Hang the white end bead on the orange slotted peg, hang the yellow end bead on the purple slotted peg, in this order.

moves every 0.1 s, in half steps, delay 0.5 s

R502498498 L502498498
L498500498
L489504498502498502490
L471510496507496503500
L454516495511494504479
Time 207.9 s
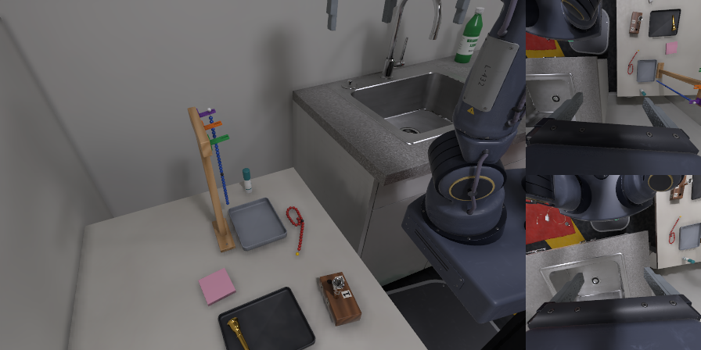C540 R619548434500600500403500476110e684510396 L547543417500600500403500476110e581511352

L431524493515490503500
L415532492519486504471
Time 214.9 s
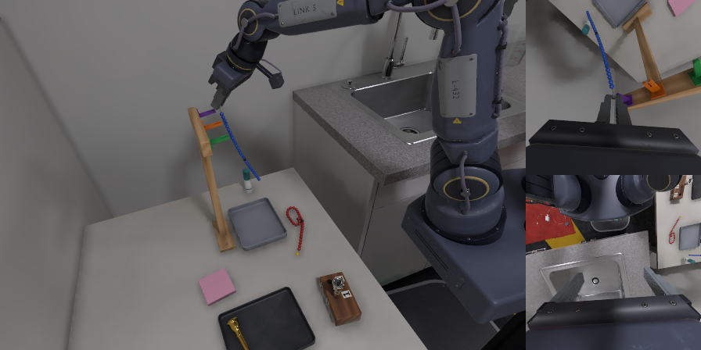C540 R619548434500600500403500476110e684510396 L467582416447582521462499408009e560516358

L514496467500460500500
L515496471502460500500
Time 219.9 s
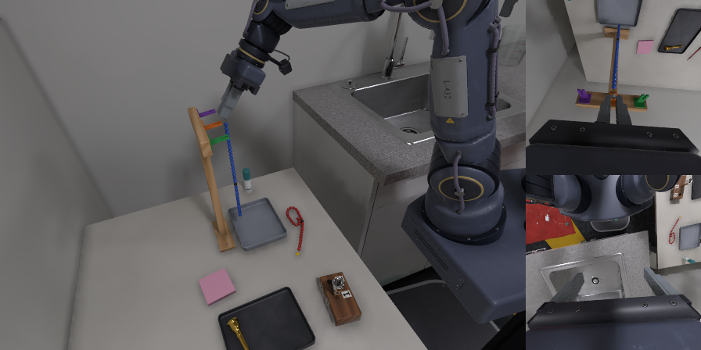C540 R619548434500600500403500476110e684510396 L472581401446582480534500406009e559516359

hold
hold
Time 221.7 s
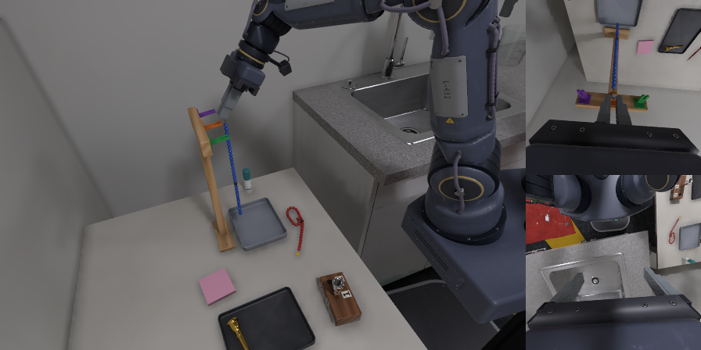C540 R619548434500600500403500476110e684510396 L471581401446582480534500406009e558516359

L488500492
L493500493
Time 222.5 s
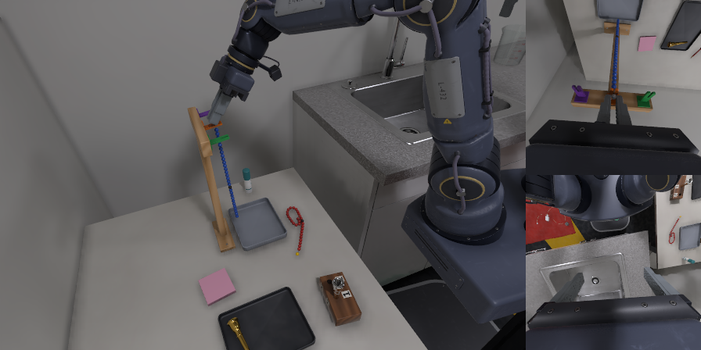C540 R619548434500600500403500476110e684510396 L466583399446582480534500406009e556517361

L502498500500500500511
hold
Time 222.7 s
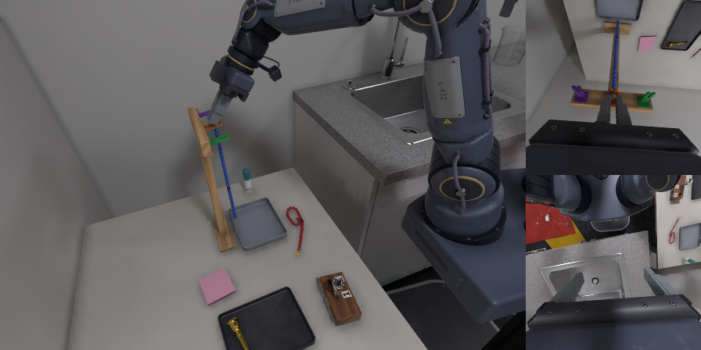C540 R619548434500600500403500476110e684510396 L466583399446582480534500406009e556517361

hold
hold
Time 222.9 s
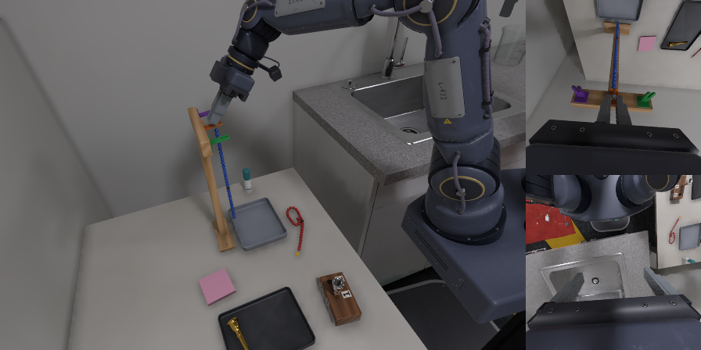C540 R619548434500600500403500476110e684510396 L466583399446582480534500406009e556517361

hold
hold
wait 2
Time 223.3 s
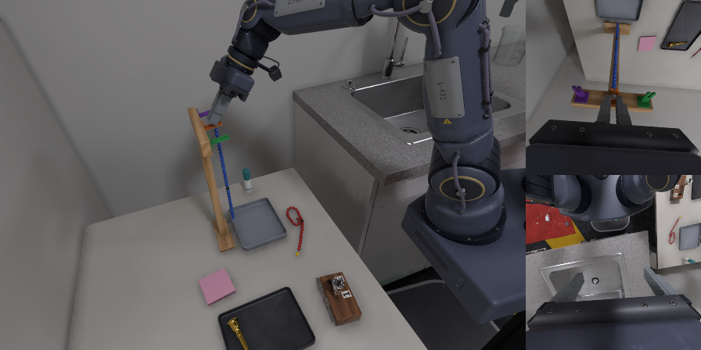C540 R619548434500600500403500476110e684510396 L466583399446582480534500406009e556517361

L504498497
hold
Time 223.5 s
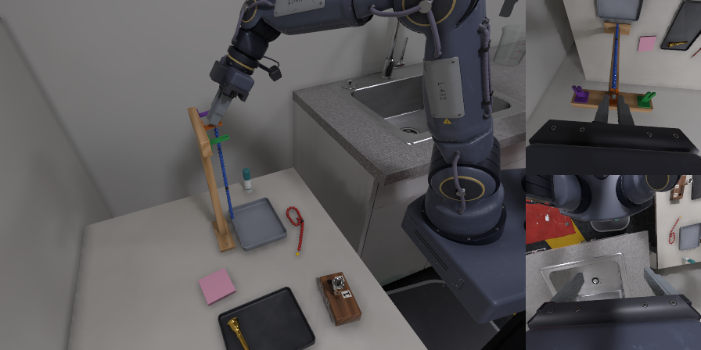C540 R619548434500600500403500476110e684510396 L466583399446582480534500406020e556517361

L508498498
L515496503
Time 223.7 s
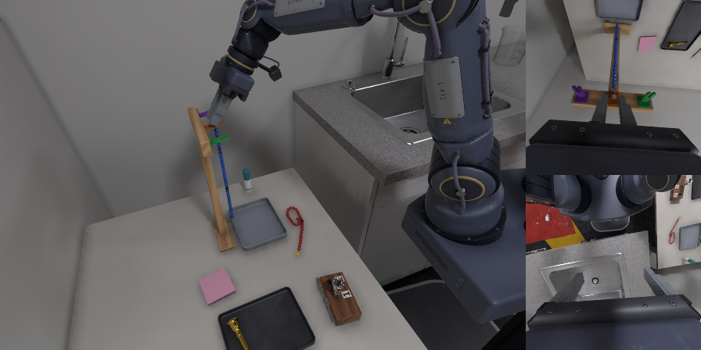C540 R619548434500600500403500476110e684510396 L466583399446582480534500406020e556517361

L530494508
L549492513
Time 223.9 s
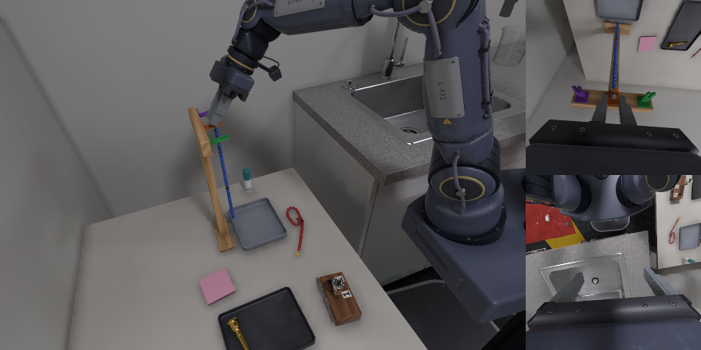C540 R619548434500600500403500476110e684510396 L466583399446582480534500406020e556517361

L569490511502498500500
L587488506504496497500
L594496492507492495500
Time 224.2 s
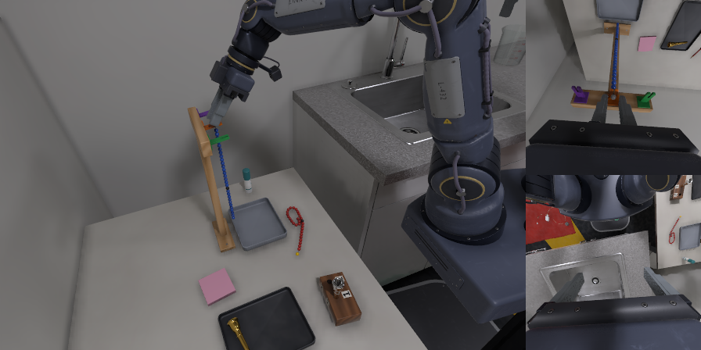C540 R619548434500600500403500476110e684510396 L467583399446582480534500406020e556517360

L587508477511488494500
L572524463514482489500
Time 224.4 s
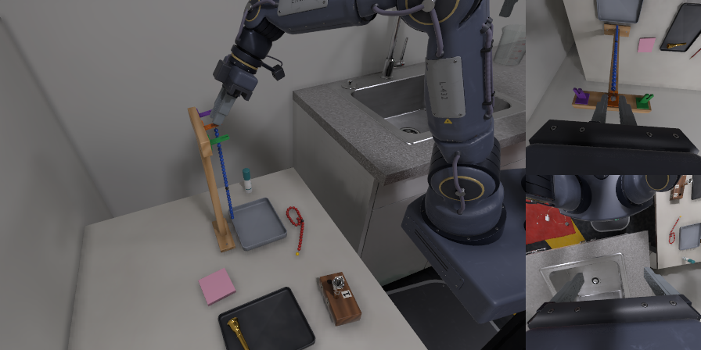C540 R619548434500600500403500476110e684510396 L470583401446582480534500406020e558516359

L559540456517478484500
L541560457519476482500
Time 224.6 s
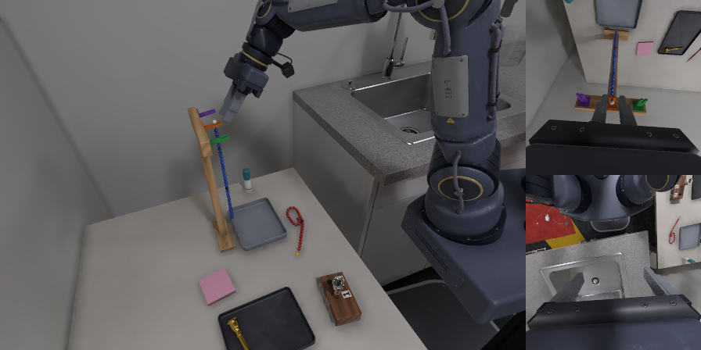C540 R619548434500600500403500476110e684510396 L478582402446582481535501406020e563515357

L529578462520474480500
L522590467520474480500
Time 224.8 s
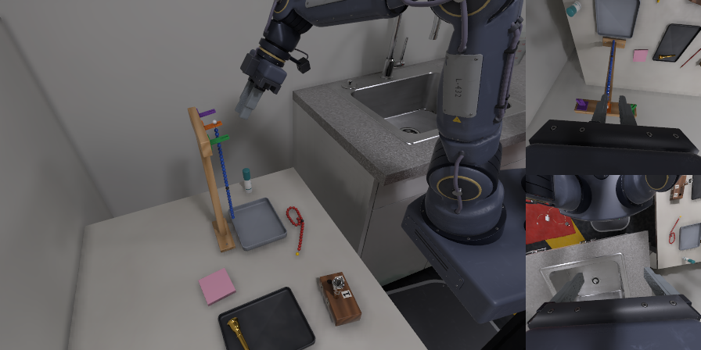C540 R619548434500600500403500476110e684510396 L487582401448583481538503407020e568513353

L521602471520474478500
L522606475518474478500
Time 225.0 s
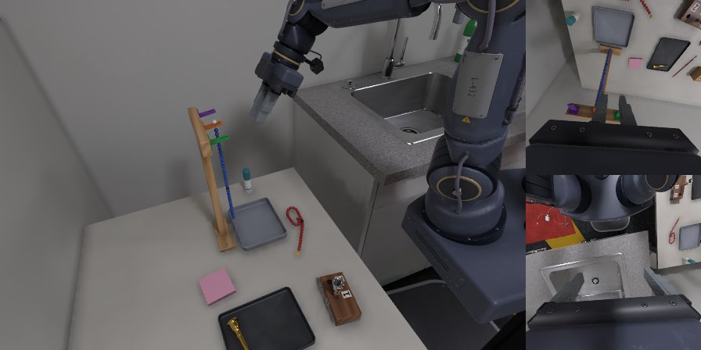C540 R619548434500600500403500476110e684510396 L494585397453586483544506410020e573513350

L522608475516472479500
L522608475514472479500
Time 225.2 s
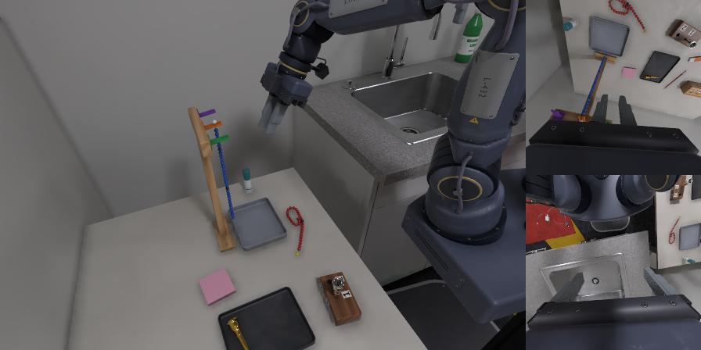C540 R619548434500600500403500476110e684510396 L498592393460590485552509415020e574512350

L522608475514472479500
L522606477512472479500
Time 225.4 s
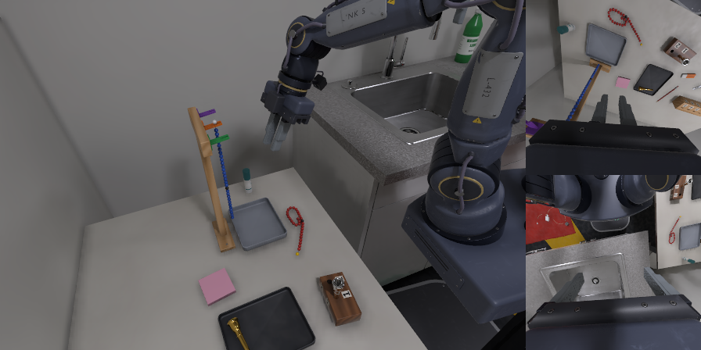C540 R619548434500600500403500476110e684510396 L499602390468594488561511421020e572513352

L524608475509472482500
L522604475508474486500
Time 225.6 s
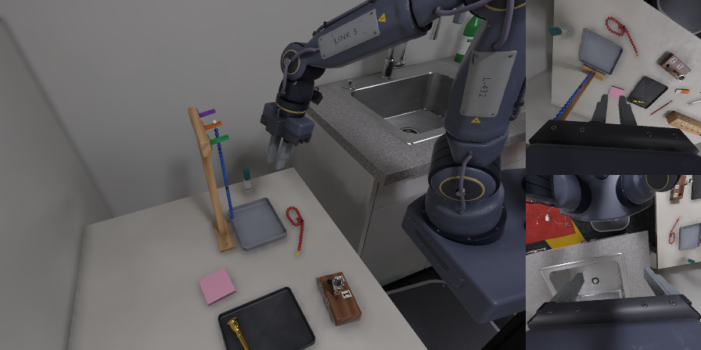C540 R619548434500600500403500476110e684510396 L501613387477597491569510428020e567514354

L522604477506474491500e422546517
L520598478503478493500
